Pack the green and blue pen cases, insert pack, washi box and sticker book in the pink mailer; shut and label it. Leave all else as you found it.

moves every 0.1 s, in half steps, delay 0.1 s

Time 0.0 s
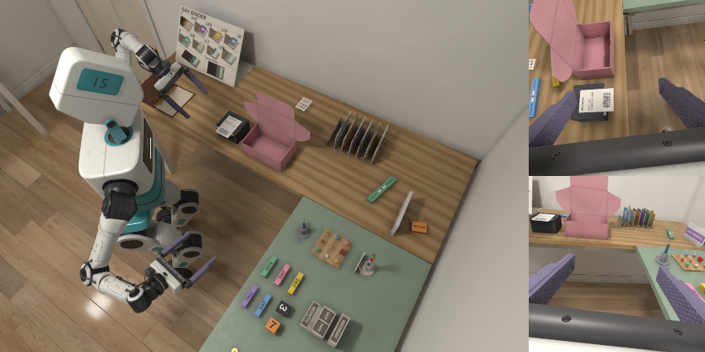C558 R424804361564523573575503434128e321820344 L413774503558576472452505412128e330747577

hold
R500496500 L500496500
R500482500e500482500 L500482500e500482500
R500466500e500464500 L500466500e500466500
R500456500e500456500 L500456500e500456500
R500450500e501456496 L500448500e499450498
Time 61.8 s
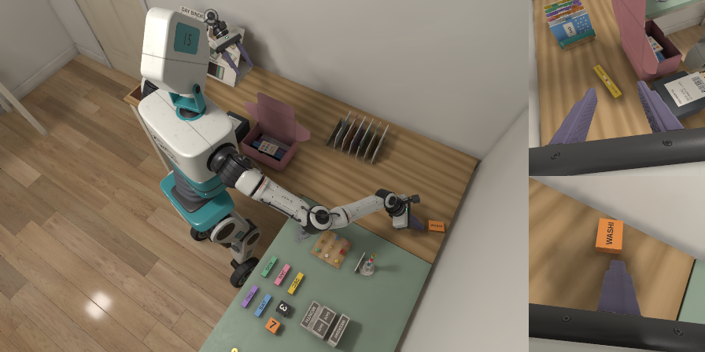C558 R636845388567573485478500402000e525774369 L461786562551564443425500434064e364762564

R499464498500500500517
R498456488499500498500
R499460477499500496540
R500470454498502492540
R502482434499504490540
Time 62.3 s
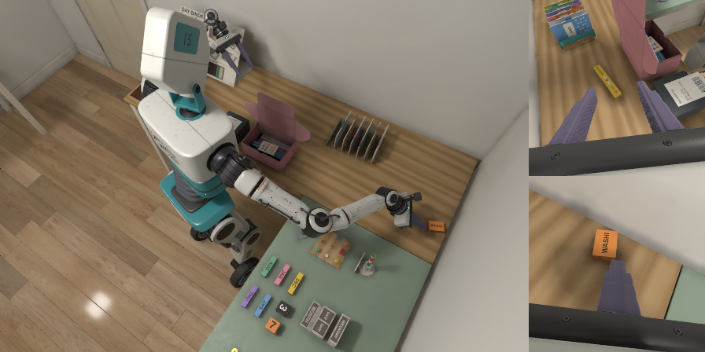C558 R635836385568572485478500402001e524769364 L461786562551564443425500434064e364762564

R501490422499506490540
R496494420498508492529
R495496437498506494500
R496496459499506496500
R496498480
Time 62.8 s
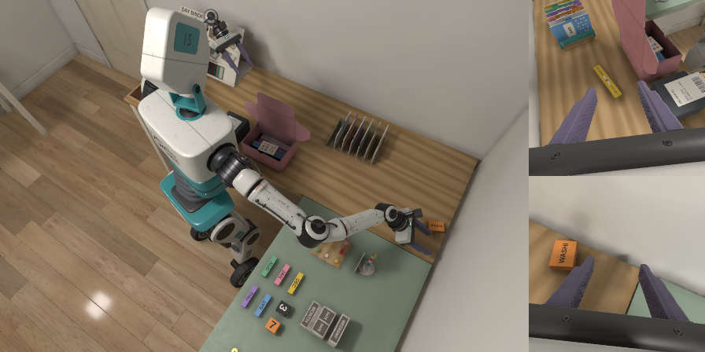C558 R635833366572566480473500404070e520764355 L461786562551564443425500434064e364762564

R498500494
hold
hold
B500500501
B503500511
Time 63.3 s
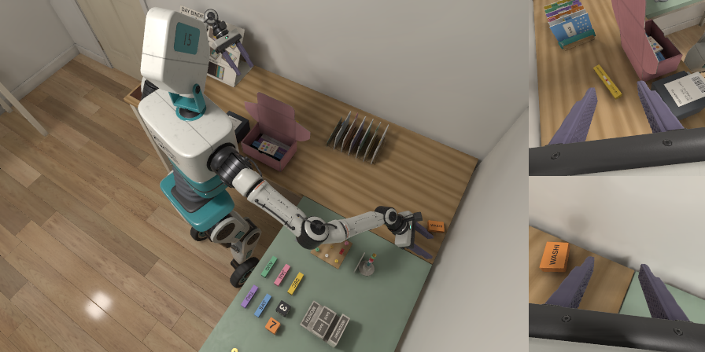C558 R635833363572565478471500404070e519763354 L461786562551564443425500434064e364762564

B508500527
R501500504 B512500539
R502500506 L499502504 B512501540
B508501528
L499498498
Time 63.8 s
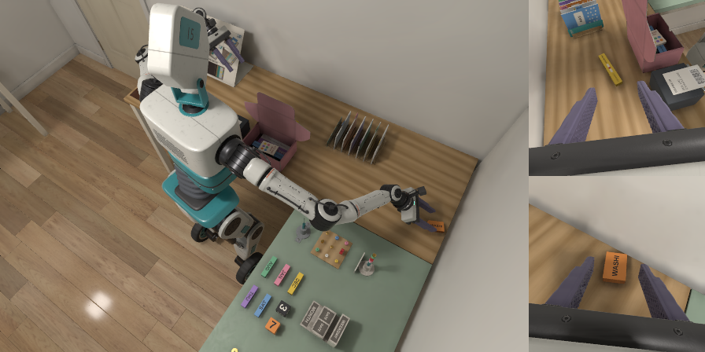C558 R645833394574566487482500402070e530763368 L450786571557564449433500426064e355762562

R498500494
L503498497
hold
hold
hold
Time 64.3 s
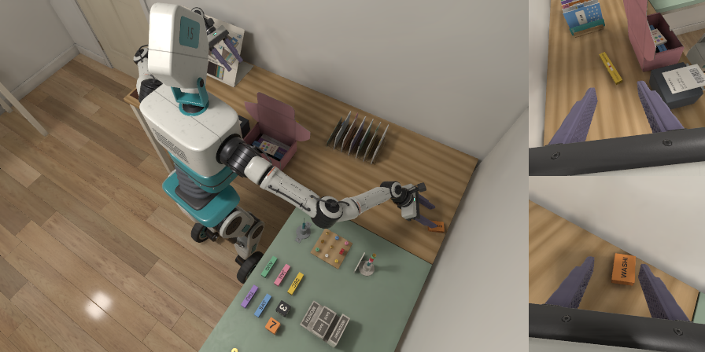C558 R645833394575565487483500401070e532763371 L449786571557564449434500425064e353762561

hold
R507508489
R514520479499500498500
R522532476
R525538480499502498500
R521534487
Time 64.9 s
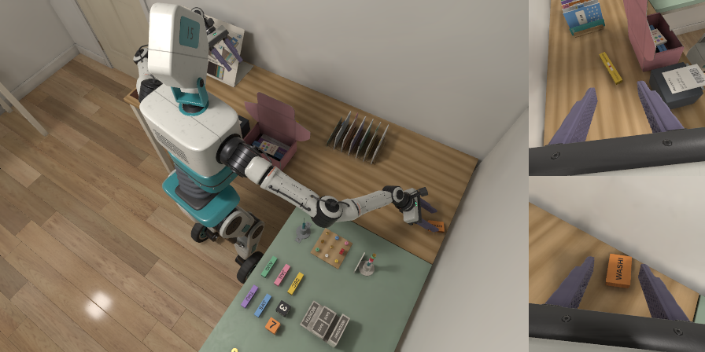C558 R648837391575565487483500401070e532766373 L449785571557564449434500425064e353762561

R515526495
R512520498
R510518499
hold
hold
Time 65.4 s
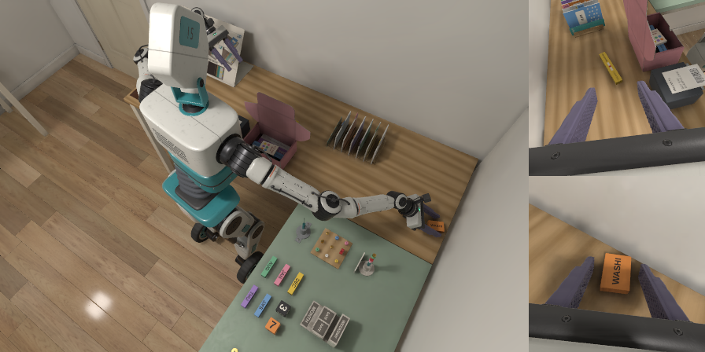C558 R652844389575565486482500402070e534773382 L449785571557564449434500425064e353762561

R500500500
R500500500500500500460
R500500500500500500460
R500500500500500500460
R500500500500500500460
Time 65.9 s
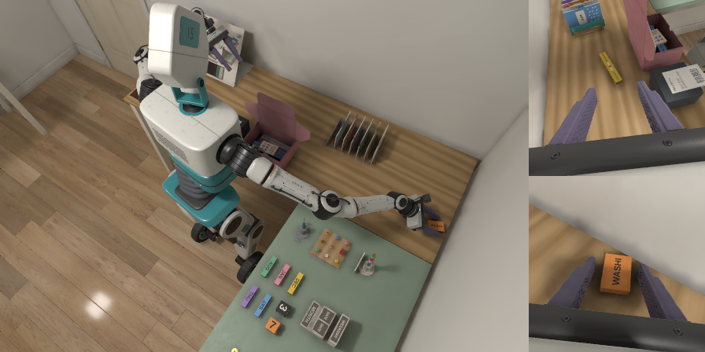C558 R653844389575564486482500402056e534773382 L449785571557564449434500425064e353762561

R500500500500500500460
R500500500500500500490
R500500500500500500490
R500500500500500500490
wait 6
Re496510501
Re492518502
Re490520503
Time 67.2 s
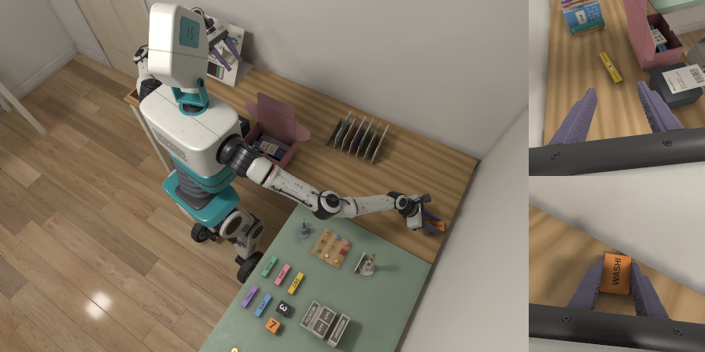C558 R653844389575564486482500402040e534774382 L449785571557564449434500425064e353762561

Re491520505
Re492518507
Re492518507
hold
hold
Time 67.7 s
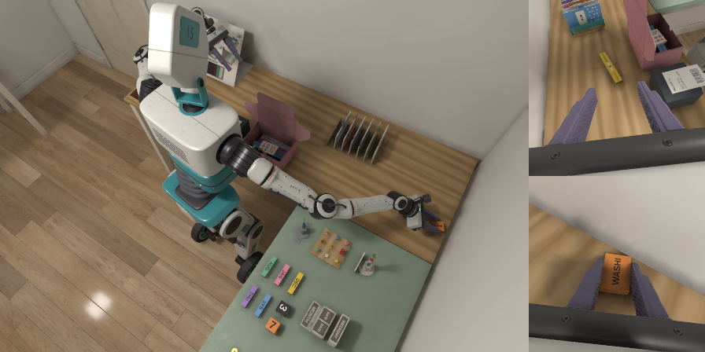C558 R653844389575565486482500402040e531779384 L449785571557564449434500425064e353762561

hold
R498476501
R494452500502498499500
R494442494500486500500
R497446490501474502500
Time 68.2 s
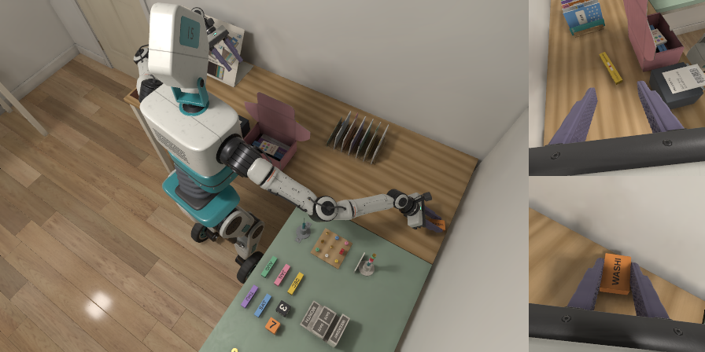C558 R652839389576564487483500402040e530777379 L449785571557564449434500425064e353762561

R498456488501468502500
R498466488501464502500
R499472490501462502500e494470475
R498474488500464500500
R495476491500464500500
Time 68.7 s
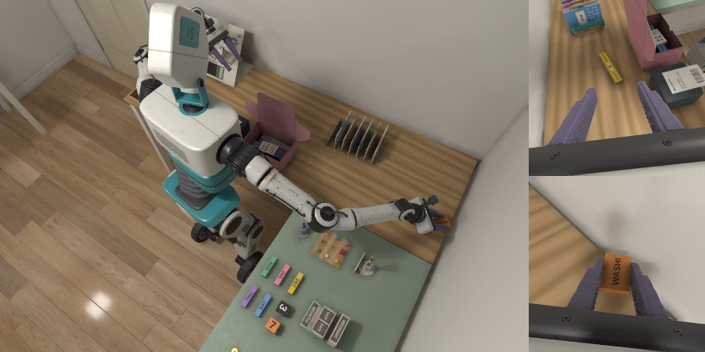C558 R651828386575565510513500401040e529765367 L449785571557564449434500425064e353762561

R494474494500464500500
R487478500500462500500
R485480505500462500500
R480482508500462500500
R473484515498462501500
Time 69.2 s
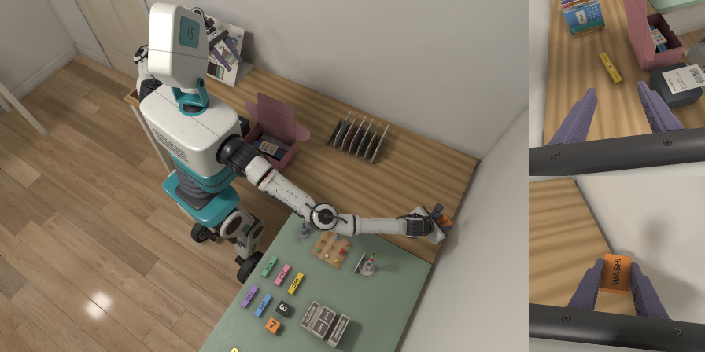C558 R649821384567565535546500411040e529766368 L449785571557564449434500425064e353762561

R462488525498464501500
R454492533500466500500
R452500540502472499500e480514477
R453506544502480499500e470524470
R453508544500484500500e465526469
